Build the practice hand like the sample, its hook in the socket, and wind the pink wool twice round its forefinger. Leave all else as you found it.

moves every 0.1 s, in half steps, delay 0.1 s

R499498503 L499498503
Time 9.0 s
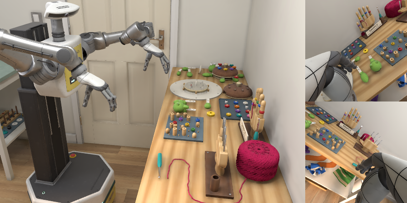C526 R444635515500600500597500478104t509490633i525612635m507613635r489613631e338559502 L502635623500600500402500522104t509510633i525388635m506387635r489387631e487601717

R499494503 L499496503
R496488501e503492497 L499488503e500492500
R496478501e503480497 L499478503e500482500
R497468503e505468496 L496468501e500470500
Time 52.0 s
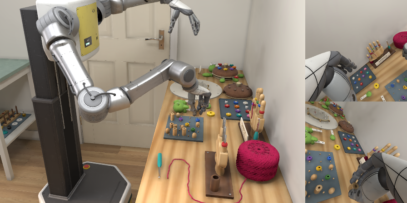C526 R545645519501600501581499559010t516536634i525564635m506562635r489547560e445614474 L534576591500600500402500522104t509510633i525388635m506387635r489387631e518543685

R501462400500526500500t500514495
R501462400499526498500t500514495
R501460400499526498500t500514495
R501460400499526498500t500514495
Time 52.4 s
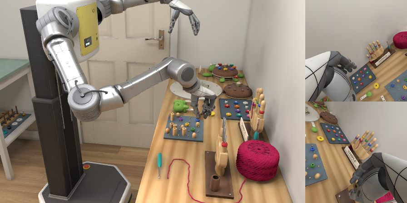C526 R546638498501600501591499542010t516537634i525564635m506562635r489547560e440609467 L534576591500600500402500522104t509510633i525388635m506387635r489387631e518543685

R501460400498526501500t499514496
R504460402498526501500t499514496
R510462401499526498500t499514496
R521468408499528498500t499514495
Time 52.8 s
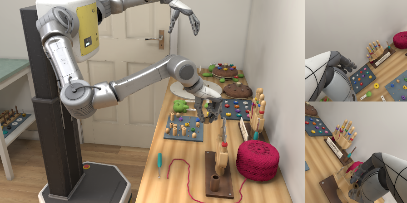C526 R547630476501600501597499524010t516536634i525564635m506562635r489547560e438603462 L533576591500600500402500522104t509510633i525388635m506387635r489387631e518543685

R544482433497526499500t499514495
R562498462497524499500t499514495
R552516486497516499500t499514496
R530524499497508499500t499514496
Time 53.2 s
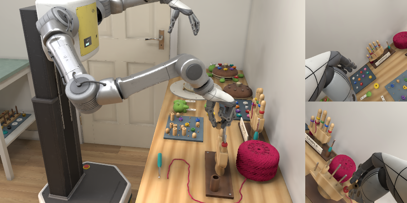C526 R556626460502600501600498505010t516537634i525564635m506562635r489547560e445598463 L533576591500600500402500522104t509510633i525388635m506387635r489387631e518543685

R510516503t498514496
Rt498514495
Rt498514495
R497498503500500500500t498514495
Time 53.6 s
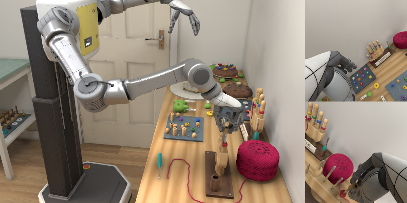C526 R560630460502600500600498502010t516536634i525564635m506562635r489547560e448599465 L533576591500600500402500522104t509510633i525388635m506387635r489387631e518543685

R500500504t498513496
Rt498513496
R499500503t498513496
R499504503499500498500t498514496
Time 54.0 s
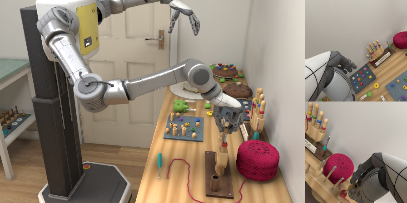C526 R560630460502600500600498502010t516536634i525564635m506562635r489547560e448599465 L534576591500600500402500522104t509510633i525388635m506387635r489387631e518543685

R499506503t498514496
R499506503t498514496
R499504503t497514496
R499504503t497514495
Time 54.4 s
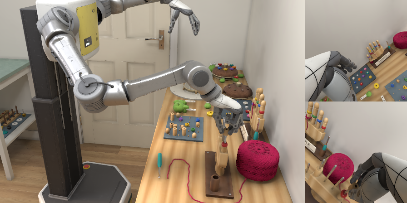C526 R560632460503600500600497502010t516536634i525564635m506562635r489547560e448600466 L533576591500600500402500522104t509510633i525388635m506387635r489387631e518543685

R497504503t497514495
R496504501t497514495
Rt497513496
Rt497513496
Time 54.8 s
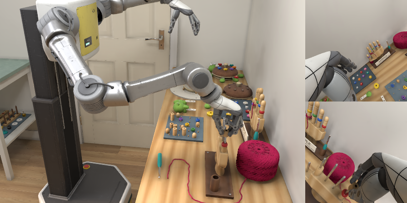C526 R560633460503600500600497502010t516537634i525564635m506562635r489547560e448601466 L534576591500600500402500522104t509510633i525388635m506387635r489387631e518543685

Rt497513496
Rt497513496
Rt496513496
Rt496513496
R497498503t496513496
Rt496513496
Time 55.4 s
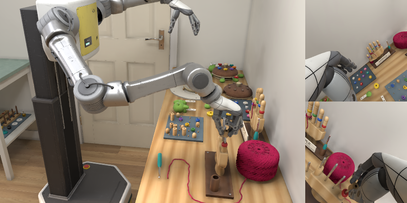C526 R560633460503600500600497502010t516536634i525564635m506562635r489547560e448601466 L534576591500600500402500522104t509510633i525388635m506387635r489387631e518543685

Rt496513496
Rt496513496
Rt496513496
Rt496513496
R497504503t496513496
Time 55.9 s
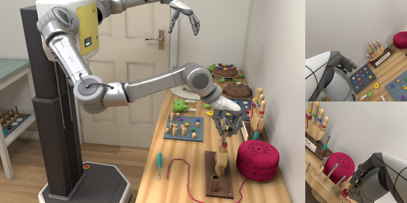C526 R560633460503600500600497502010t516536634i525564635m506562635r489547560e447601466 L534576591500600500402500522104t509510633i525388635m506387635r489387631e518543685

R497518503t495513496
R496526501t495513496
R496526501t495513496
R496520501t497506498i500496499m500497499
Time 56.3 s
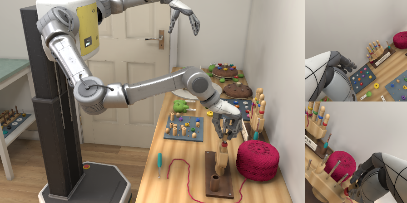C526 R560637460503600500600497502010t516537634i525564635m506562635r489547560e447602467 L534576591500600500402500522104t509510633i525388635m506387635r489387631e518543685

R496512501t500499500i500499500m500499500
Ri500501500m500501500
Rt500499500
Rt500499500i499501500m500501500
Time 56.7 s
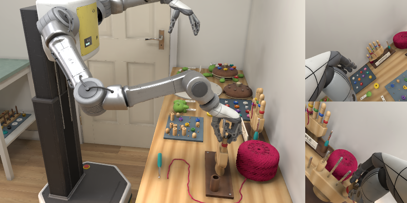C526 R560640460503600500600497502013t516535634i526566636m506564636r489547560e447604467 L534576591500600500402500522104t509510633i525388635m506387635r489387631e518543685

Rt500498500m500501500
Rt499497500i499503500m500504500
Ri500503499m500504499
R499494503i500503499m500502499
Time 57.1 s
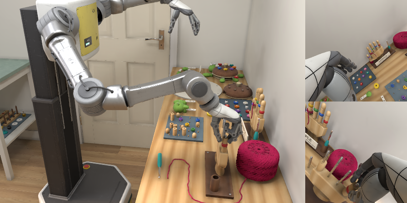C526 R560640460503600500600497502018t516533634i525568636m506567636r489547560e447604467 L534576591500600500402500522104t509510633i525388635m506387635r489387631e518543685

R499474503i500501500m500502500r500498503
R495448504r500497507
R473434509r500497507
R446438515498502501500r500499506
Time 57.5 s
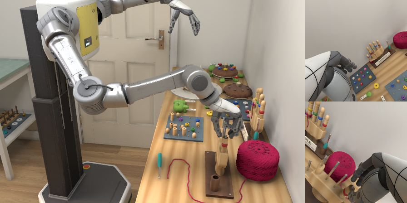C526 R559633460503600500600497502021t516532634i525570635m506569635r489544565e447602466 L534576591500600500402500522104t509510633i525388635m506387635r489387631e518543685

R430466541496504501500m501500500r500500504
R433498570496506501500r500500503
R449522594496504501500
R467530606497504503500
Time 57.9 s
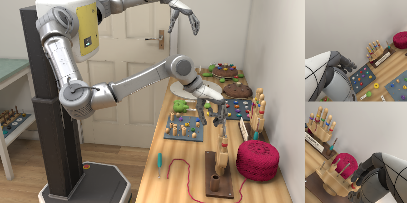C526 R546628470503600497600497498021t516532634i525569635m507569635r489544570e437604462 L533576591500600500402500522104t509510633i525388635m506387635r489387631e518543685

R475534611497504503500r500500501
R477534608495504504500
R476534607496504501500
R476530607496504501500
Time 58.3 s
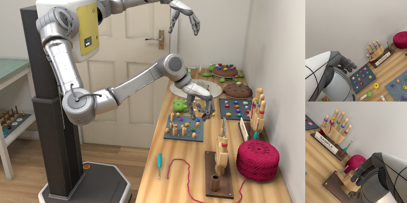C526 R541636492501600493600499495021t516532634i525569635m507569635r489544571e436613467 L534577591500600500402500522104t509510633i525388635m506387635r489387631e518543685

R474532607496504501500
R476532607496504501500
R478532606496504501500
R478530606497504503500
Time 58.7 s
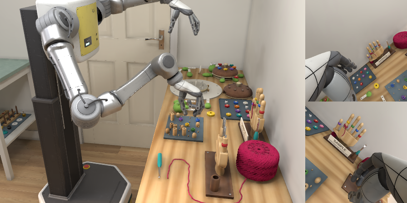C526 R536643514501600491600499492021t516532634i525569635m507569635r489544571e438622477 L533576591500600500402500522104t509510633i525388635m506387635r489387631e518543684

R476532607497504503500
R475532605496504501500
R475532605496504501500
R476532607494504502500
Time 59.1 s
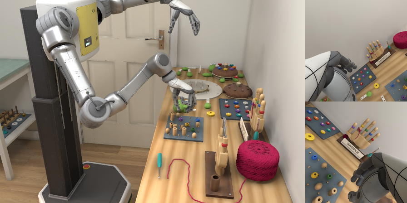C526 R531650536499599488599500489021t516532634i525569635m507569635r489544571e442631490 L534576591500600500402500522104t509510633i525388635m506387635r489387631e518543684

R478532606494504502500
R477532604496504501500
R476534602496504501500e516520571
R477536598e515516569
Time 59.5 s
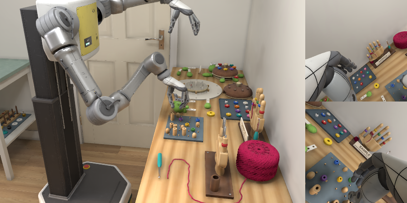C526 R526657558498599484599500486021t516532634i525569635m507569635r489544571e446637506 L534576591500600500402500522104t509510633i525388635m506387635r489387631e518543684

R482540574498502501500e506514552
R487544544498502501500
R492530518
hold
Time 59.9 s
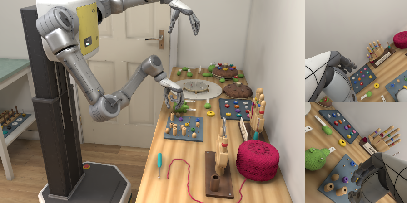C526 R523665571497598482599500484021t516532634i525569635m507569635r489544571e447640518 L534576592500600500402500522104t509510633i525388635m506387635r489387631e518543684

hold
hold
hold
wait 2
R499498496
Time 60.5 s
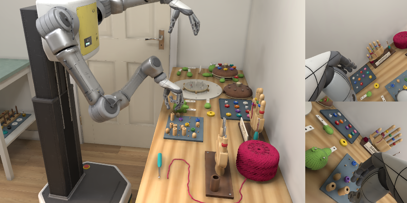C526 R523666572497598483599500484021t516532634i525569635m507569635r489544571e447641518 L534576591500600500402500522104t509510633i525388635m506387635r489387631e518543685

hold
hold
hold
R498516501
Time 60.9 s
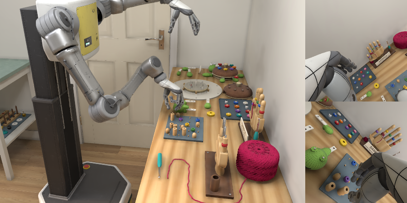C526 R523666571497598483599500484021t516532634i525569635m507569635r489544571e447641518 L534576591500600500402500522104t509510633i525388635m506387635r489387631e518543685

R498534501
R497540499
R497536499
R497522499
